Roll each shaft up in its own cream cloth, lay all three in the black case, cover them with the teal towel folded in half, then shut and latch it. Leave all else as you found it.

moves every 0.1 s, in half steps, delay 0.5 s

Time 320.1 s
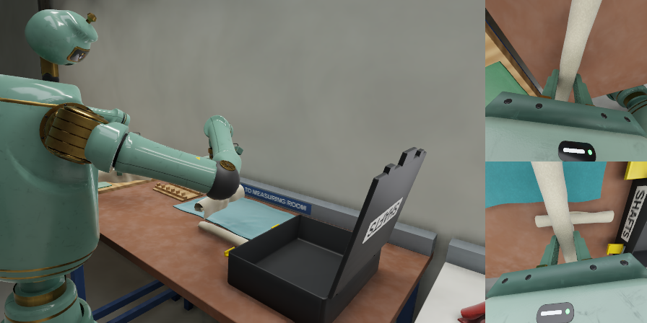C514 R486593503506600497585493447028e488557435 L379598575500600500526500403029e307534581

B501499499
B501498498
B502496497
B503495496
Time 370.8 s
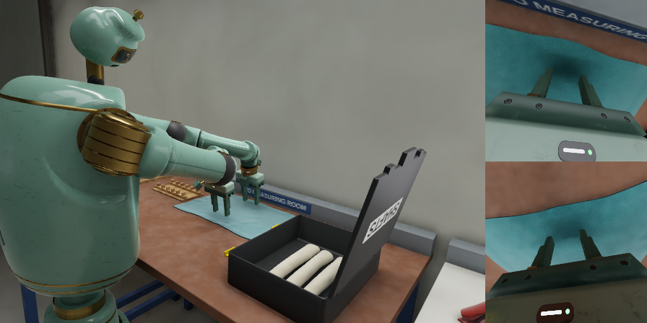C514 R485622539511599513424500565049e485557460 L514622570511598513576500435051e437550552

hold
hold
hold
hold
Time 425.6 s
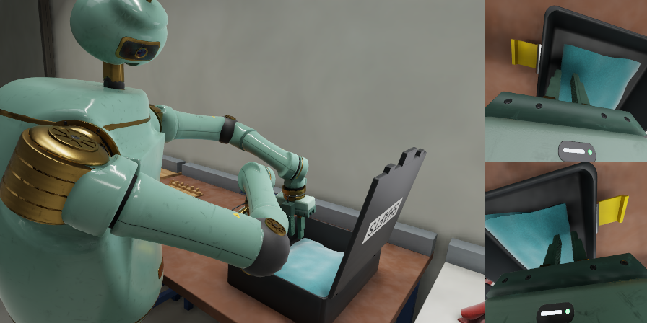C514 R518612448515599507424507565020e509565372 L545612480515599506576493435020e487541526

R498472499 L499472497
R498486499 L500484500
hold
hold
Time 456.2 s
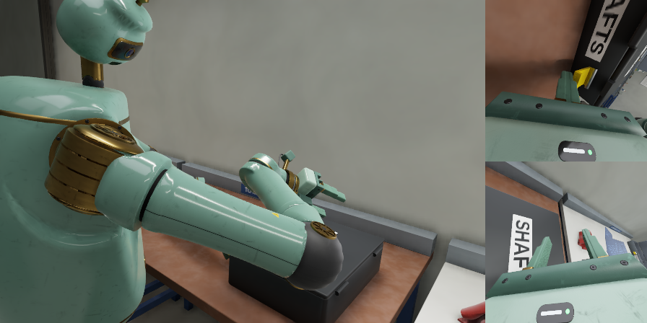C514 R559573441587541527549424458060e525559356 L496618456553571454555430454000e416570533

L500478500
L501478498
L504478497e511486506
L505480494
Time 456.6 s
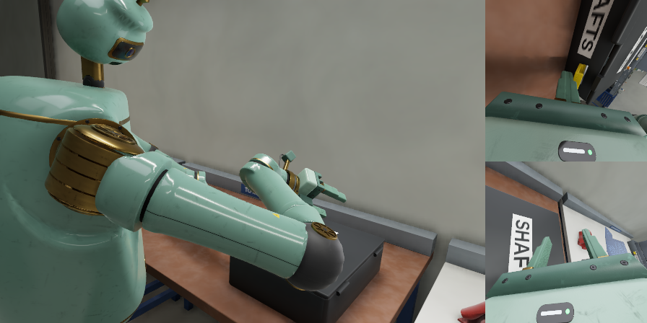C514 R559573441587541527549424458060e525559356 L497613456554571454554429454000e417569534

L505482494
L505484494
L505488496
L502494496
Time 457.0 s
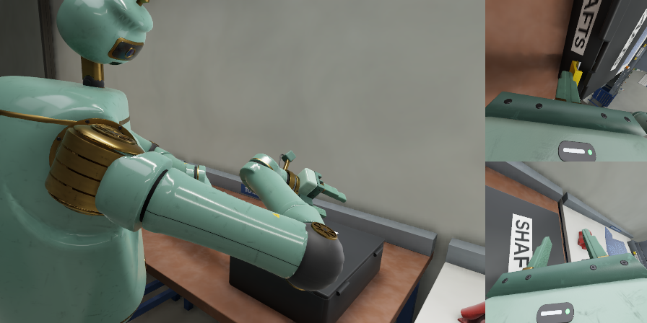C514 R559573441587541527549424458060e525559356 L497609456554571454554429454000e418567534

hold
hold
hold
L501498498
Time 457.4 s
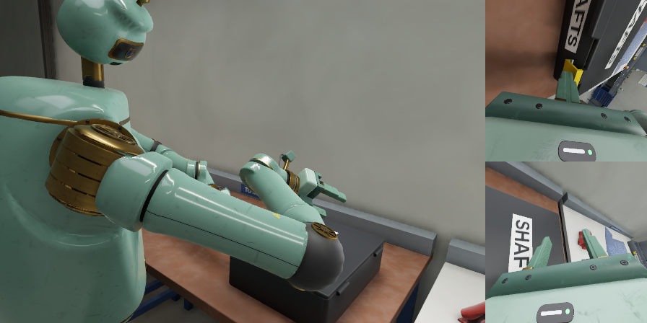C514 R559573441587541527549424458060e525559356 L498605455554571454554429454000e421565535

hold
L502498496
L502498496
L505498496
hold
L504500497
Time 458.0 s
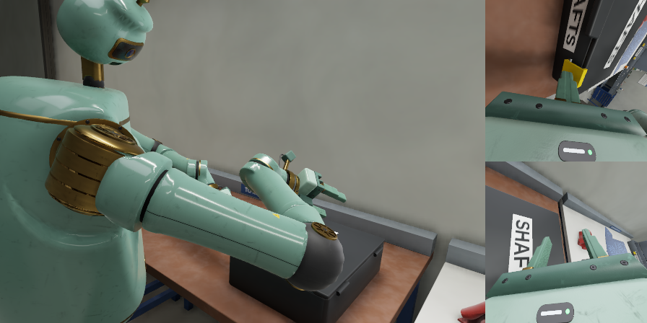C514 R559573441587541527549424458060e525559356 L498605454554571454554429454000e422565535

L504500497
L505498496
L503498495
L503498495
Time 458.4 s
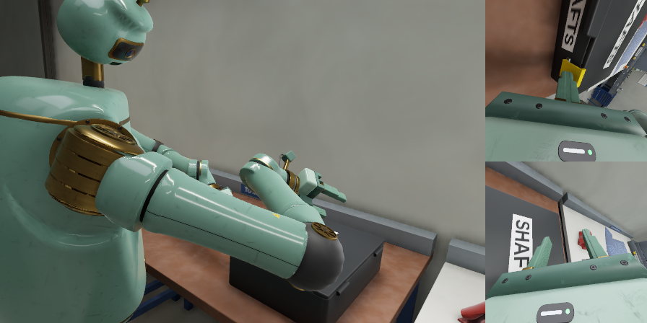C514 R559573441587541527549424458060e525559356 L499605454554571454554429454000e423565534

L505498496
L505498494
L501500498
hold
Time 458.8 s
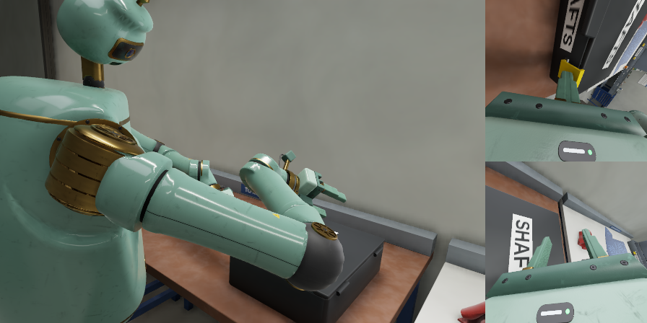C514 R559573441587541527549424458060e525559356 L500605453554571454554429454000e424565534

L500500500
hold
hold
hold
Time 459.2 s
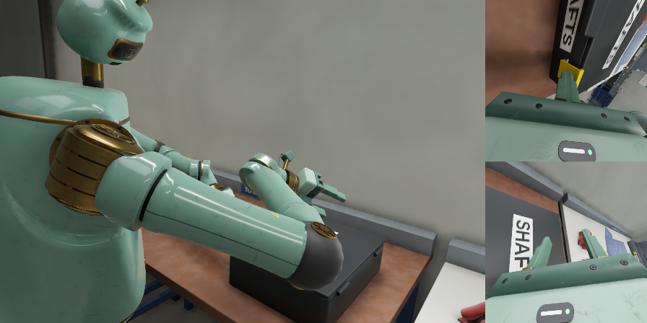C514 R559573441587541527549424458060e525559356 L500605453553571454554430454000e424566533

R498498499500500500503 L497498501
R498496499500500500508 L494498503
R498492499 L489496508
R497488496500500500509 L485496512
R497484496 L480494517
R497484496500500500508 L477492518500500500510
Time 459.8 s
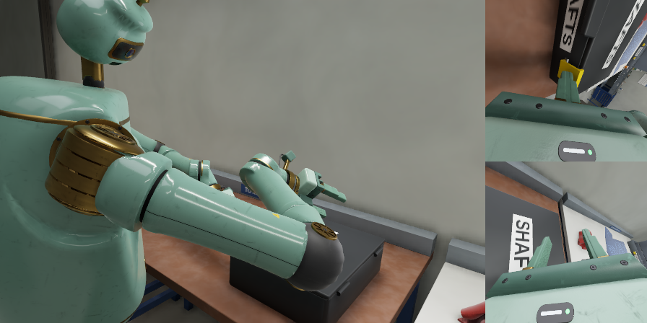C514 R559573441587541527549424458060e525559356 L500605453554571454554429454000e424566534

R497484496 L476490521502500501507
R497484496500500500508 L474488525503500504510
R497482496 L472482528505500507500
R496484495500500500509 L469476534508500511533
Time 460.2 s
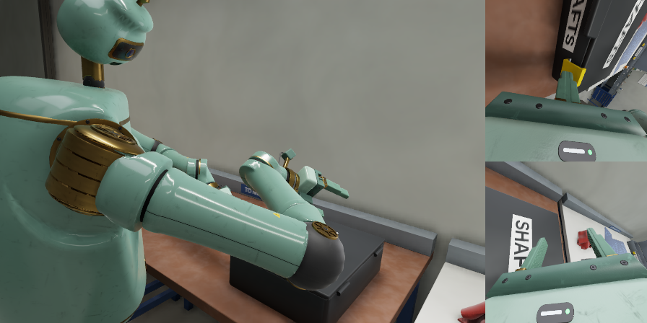C514 R559571441587541527549424458077e525559356 L498604455554571454554429454000e421565535

R496484495 L466470539513500514500
R497482496501500498506 L466466543516500517523
R497484496 L465464545515500519500
R497488496 L464464544515502519522
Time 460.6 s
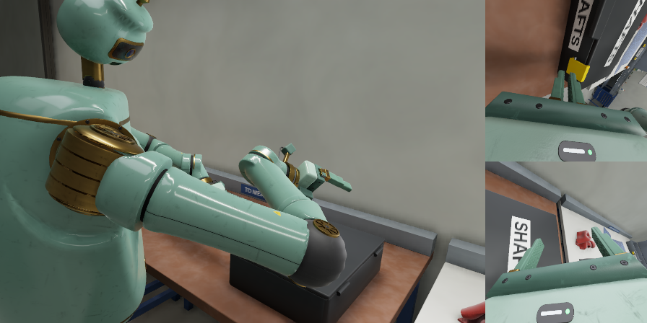C514 R558568440587541527549424458093e526558356 L493602460553572455555431453020e416561538

R498490499 L464464544517502520500
R498492499 L465464545517500520516
L467466542515500519500
L472472533512500515507
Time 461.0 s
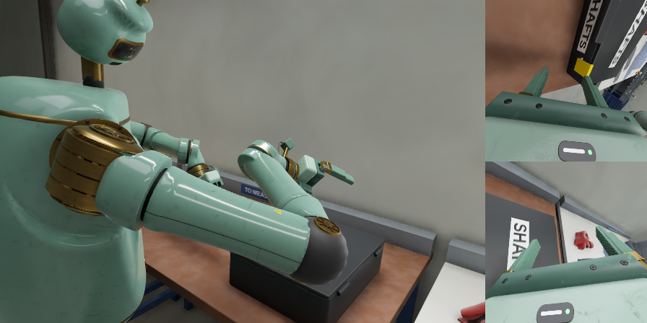C514 R558564439587541527549424458108e526557356 L486596468545581463562442448065e412552542

L478478525510500512500
L487486516505500507500
L495494506503500504500
hold
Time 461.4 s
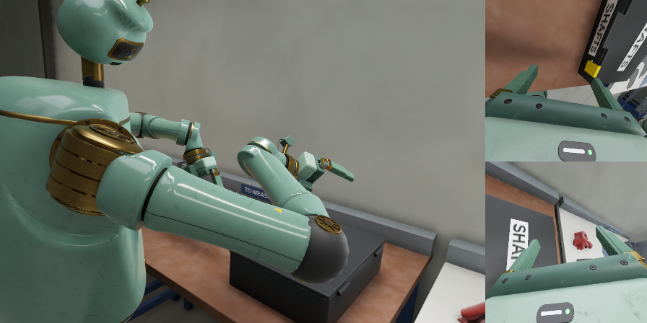C514 R557563439587541527549423458108e526556356 L478588478533590472569457442104e409543544

L498498499
hold
hold
hold
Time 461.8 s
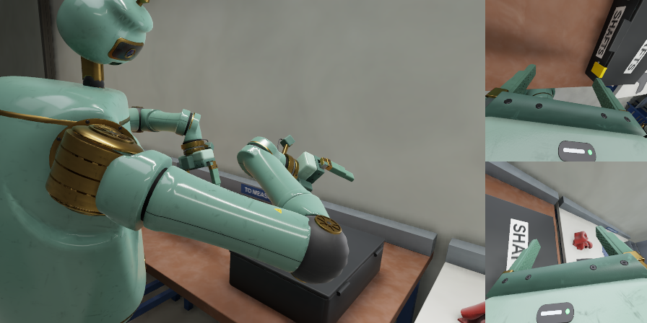C514 R557563439587541527549423458108e526556356 L474584483527594477571465439110e407538545

hold
hold
hold
hold
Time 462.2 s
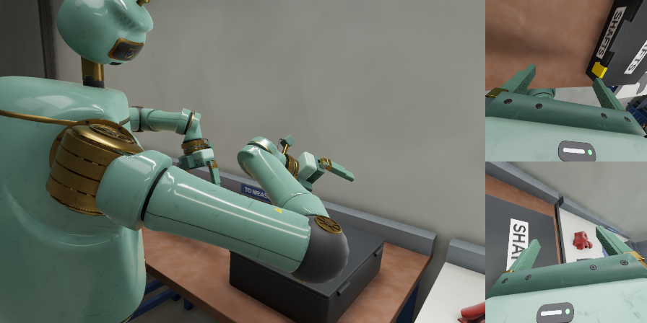C514 R557563439587541527549423458108e526556356 L474584483527594478571465439110e407538545

hold
hold
hold
L500500500
